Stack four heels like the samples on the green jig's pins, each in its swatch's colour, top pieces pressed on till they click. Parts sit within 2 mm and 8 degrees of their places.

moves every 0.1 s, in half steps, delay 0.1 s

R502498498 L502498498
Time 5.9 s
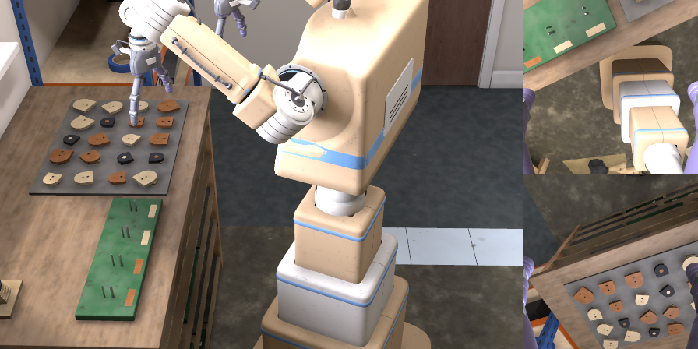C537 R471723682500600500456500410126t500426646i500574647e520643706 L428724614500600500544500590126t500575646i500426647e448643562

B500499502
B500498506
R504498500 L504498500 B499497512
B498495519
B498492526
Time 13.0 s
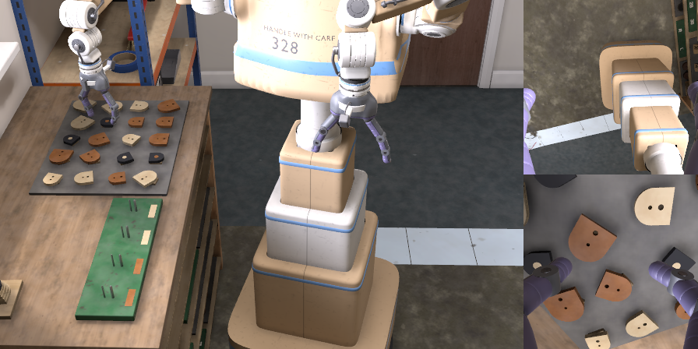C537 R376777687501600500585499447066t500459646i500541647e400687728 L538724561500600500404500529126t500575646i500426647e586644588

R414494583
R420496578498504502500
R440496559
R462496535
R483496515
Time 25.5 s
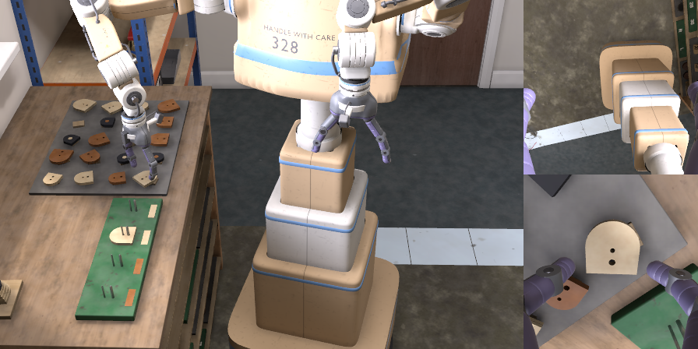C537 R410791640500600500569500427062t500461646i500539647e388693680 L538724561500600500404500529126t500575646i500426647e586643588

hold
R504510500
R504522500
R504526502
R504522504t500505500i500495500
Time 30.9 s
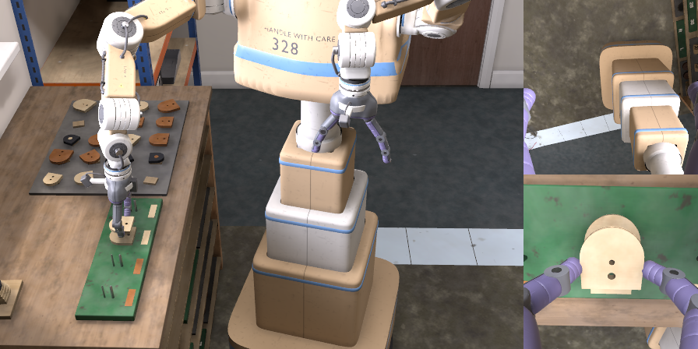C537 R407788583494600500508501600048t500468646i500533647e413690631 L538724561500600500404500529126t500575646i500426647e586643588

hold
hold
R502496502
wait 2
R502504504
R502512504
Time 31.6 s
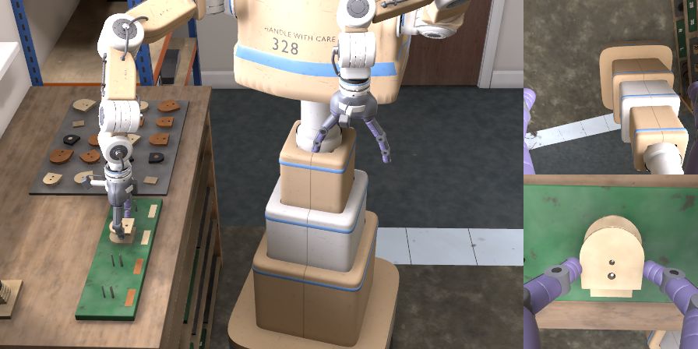C537 R407789583494600500508501600048t500468646i500533647e413691631 L538724561500600500404500529126t500575646i500426647e586643588

R502518504
R502516502t500505499i500493499
R504512502t500502500i500498500
R504506502t500499500i500501500
Rt500497500i500503500
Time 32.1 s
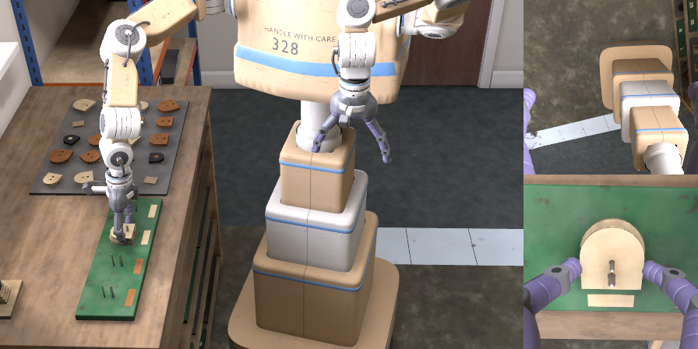C537 R407793583494600500508501600049t500468646i500533647e414694630 L538724561500600500404500529126t500575646i500426647e586643588

Rt500495500i500505500
hold
Rt500496500i500502500
R502494504
R502480504
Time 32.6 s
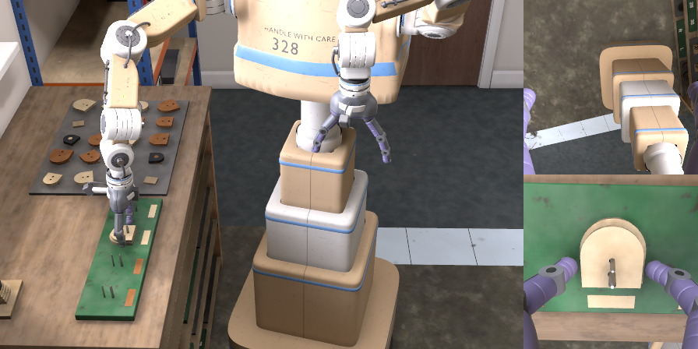C537 R407794583494600500508501600059t500463646i500538647e415694630 L538724561500600500404500529126t500575646i500426647e586643588

R498464506t500501500i500499500
R485450519500498498500t500505499i500493499
R467444541500494498500t500501500i500499500
R443462566502490498500t500504499i500494499
R422484584502486498500t500499500i500501500
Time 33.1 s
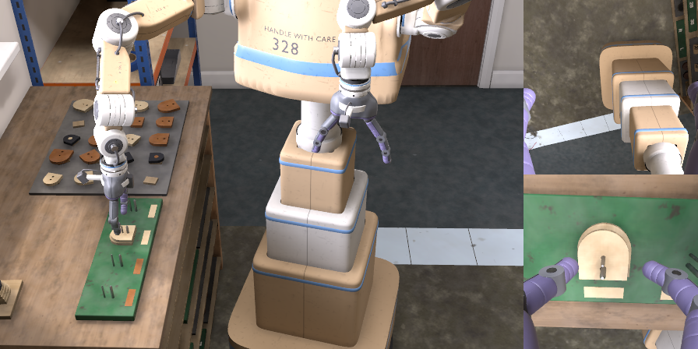C537 R405787586494600499507501600055t500464646i500535646e409688635 L538724561500600500404500529126t500575646i500426647e586643588

R413496593502486496500i500501500
R415496593502486496500e450508578
R421494596502486498500e456514581
R429496604502484498500e462504583
R450496612500484498500e467502597
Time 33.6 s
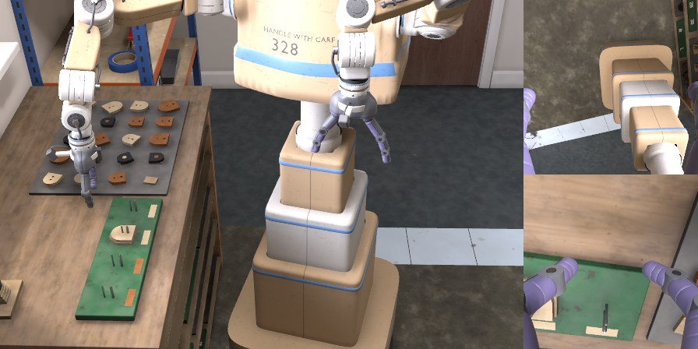C537 R382784610497600500493500600055t500464646i500535646e394687657 L537724561500600500404500529126t500575646i500426647e586644588

R470500615502486498500e473512598
R480510608502488498500e482514588
R485522591502490498500
R487530565
R491528535500498500500
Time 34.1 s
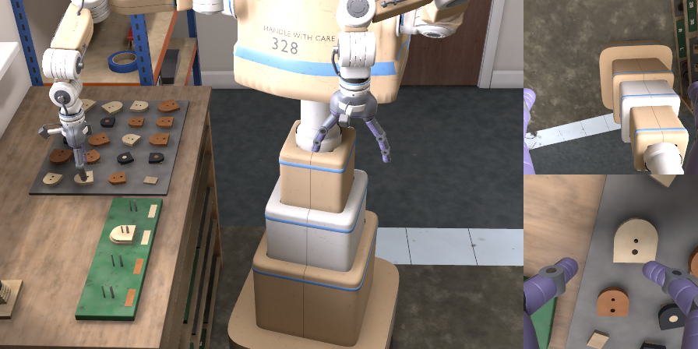C537 R373786638500600500481500598055t500464646i500535646e388689683 L538724561500600500404500529126t500575646i500426647e586643588

R495514514
hold
hold
hold
hold
hold
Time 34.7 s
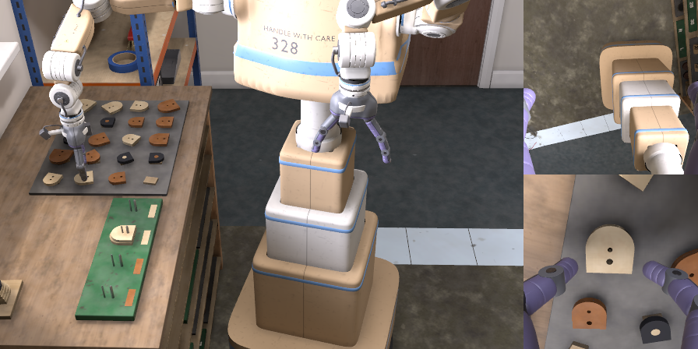C537 R371791643500600500480500598055t500464646i500535646e388690685 L538724561500600500404500529126t500575646i500426647e586644588

R504496498
hold
hold
hold
R502510502
R502522504
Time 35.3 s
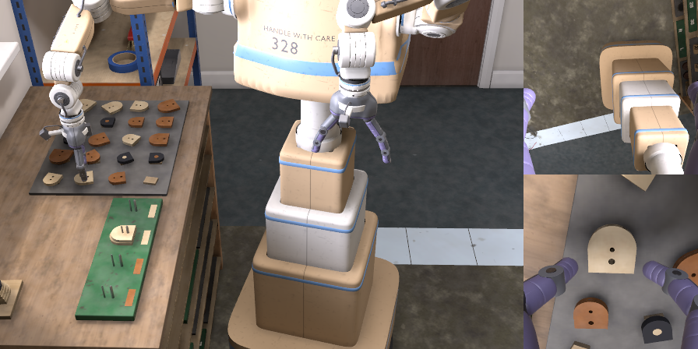C537 R371791642500600500480500598055t500464646i500535646e388690685 L538724561500600500404500529126t500575646i500426647e586643588

R504526504
R504522504t500505500i500495500
R502514502
R502506502i500495500
Rt500505500i500495500
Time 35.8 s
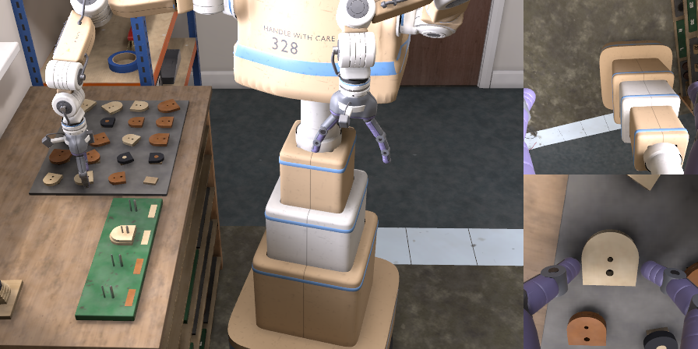C537 R371797643500600500480500598049t500467646i500533647e388692682 L537724561500600500404500529126t500575646i500426647e586643588

Rt500505500i500495500
Rt500501500i500498500
R502494502t500503499i500492498
R502482502t500504499i500491498
R504466500t500506499i500490498
R509444489i500492499
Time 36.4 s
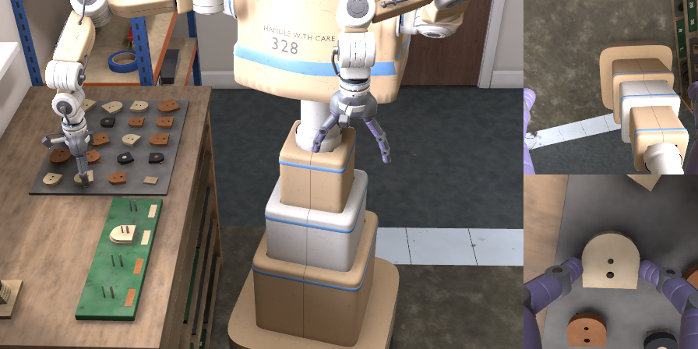C537 R371796643500600500480500598044t500469646i500530646e388692683 L537724561500600500404500529126t500575646i500426647e586644588

R516432475500502500500
R532448441500508500500
R547468410502512500500i500491498
R556486392502512500500
R560494387500512500500
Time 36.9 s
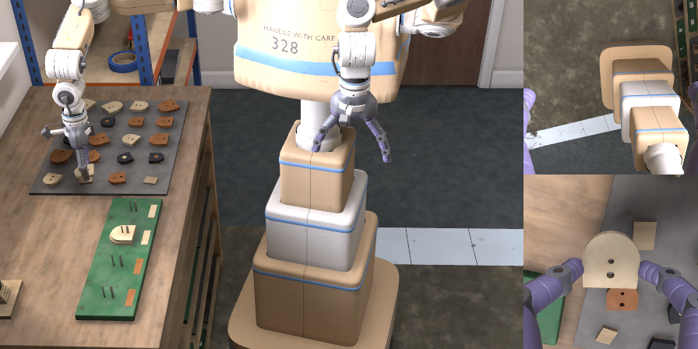C537 R377784631499600500485500599044t500470646i500530647e388688677 L538724561500600500404500529126t500575646i500426647e586644588

R560498391500514500500
R562496391498514500500
R567496397498512500500
R577498404500512500500
R584498420500512500500
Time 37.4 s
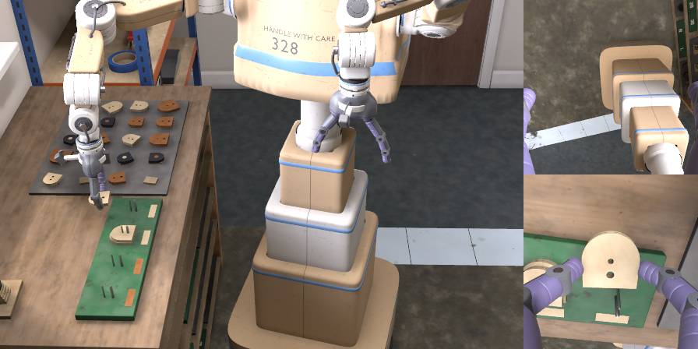C537 R390784604500600500495500600044t500470646i500529647e398690649 L537724561500600500404500529126t500575646i500426647e586643588

R591498435498512500500
R581496454498508500500
R562496469498504500500
R543496481
R529496488
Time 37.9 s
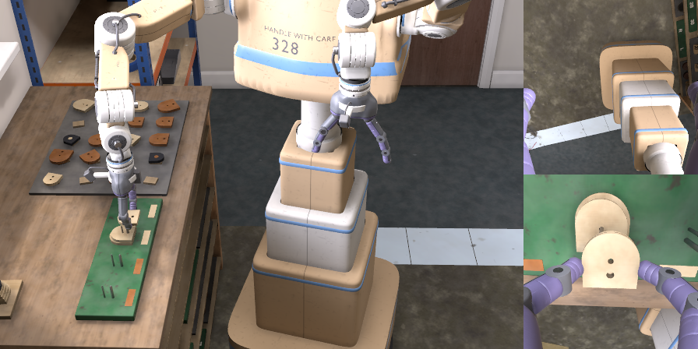C537 R412784585500600500505500600044t500470646i500529647e410692634 L538724561500600500404500529126t500575646i500426647e586643588

R516496495500500500500
hold
hold
hold
hold
hold
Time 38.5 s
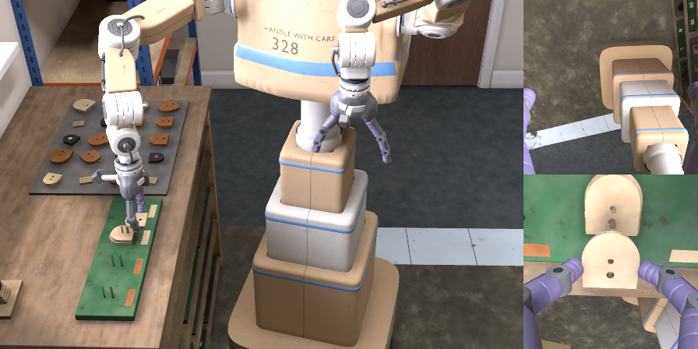C537 R416784583500600500505500600044t500470646i500529647e412692632 L538724561500600500404500529126t500575646i500426647e586643588

R500498504
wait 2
R502496504
hold
R500496504
R492496503500500502500
R482498503
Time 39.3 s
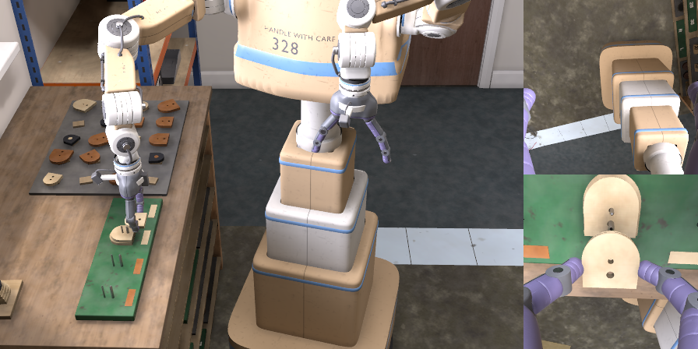C537 R415784583500600500505500600044t500470646i500529647e412692632 L538724561500600500404500529126t500575646i500426647e586643588

R472500504500502504500
R466502505500502506500
R472504504
R482508503498500504500
R494510504
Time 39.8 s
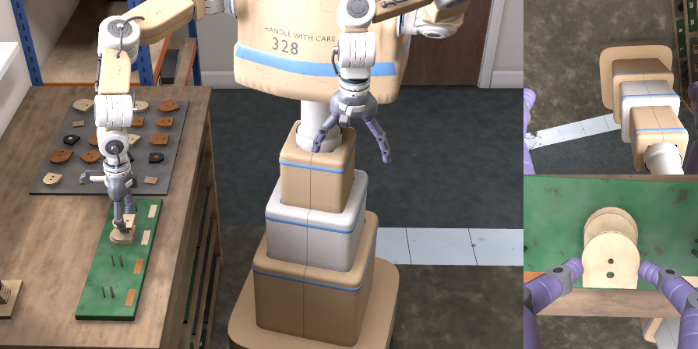C537 R408785584497600501506500600044t500470646i500529647e412693632 L538724561500600500404500529126t500575646i500426647e586643588

R500508504
R502508504
R504512502
R502514502
R502514504500500500500t500505499i500494499
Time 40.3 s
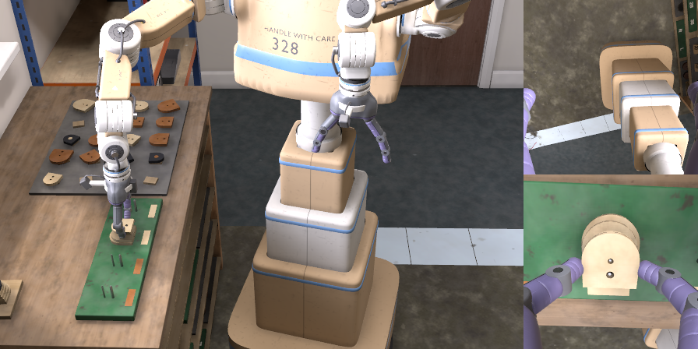C537 R407789584496600500506500600043t500469646i500529647e412695632 L538724561500600500404500529126t500575646i500426647e586643588

R502510504t500502500i500498500
R502506504t500499500i500501500
Rt500497500i500503500
Rt500495500i500505500
Ri500504500
